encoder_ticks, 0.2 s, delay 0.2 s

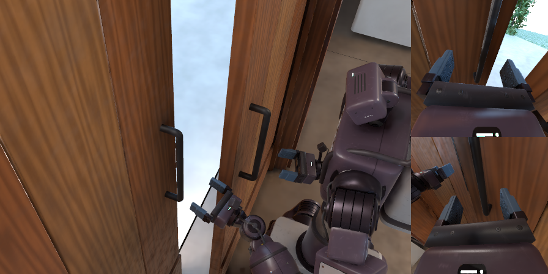R joints -19 28 -63 133 -103 -41 -91, 263 -34 1008, 93 31 19, 32 -95 0, 76. L joints -11 35 -25 135 -58 -28 -102, 446 211 1055, 97 -18 17, -19 -98 1, 94. Torso joints 294. Camera 202 882 2219, 22 -59 -78, -92 -39 3
1831,2367,1326,3563,875,1583,1015,76,1924,2442,1765,3579,1388,1733,885,94,294

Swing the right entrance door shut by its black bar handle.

done
